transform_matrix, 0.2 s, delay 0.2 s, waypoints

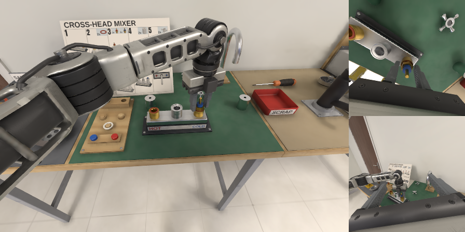R 335 -317 389, 79 62 -7, 62 -78 11, 110. L 498 -90 86, 0 0 -100, 38 -92 0, 38. Base. Head -1 44. Camera 122 -1 400, 72 -1 -69, -2 -100 0
right matrix: -0.016 0.619 0.785 0.335 0.132 -0.777 0.615 -0.317 0.991 0.114 -0.070 0.389; gripper: 0.110
left matrix: 0.924 0.383 -0.001 0.498 0.383 -0.924 -0.002 -0.090 -0.002 0.002 -1.000 0.086; gripper: 0.038
base: 0.000 0.000 0.000
head: -0.018 0.767

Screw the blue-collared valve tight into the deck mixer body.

right matrix: -0.016 0.619 0.785 0.335 0.132 -0.777 0.615 -0.317 0.991 0.113 -0.070 0.389
left matrix: 0.371 0.929 0.001 0.498 0.929 -0.371 -0.003 -0.091 -0.002 0.002 -1.000 0.086
base: 0.000 0.000 0.001
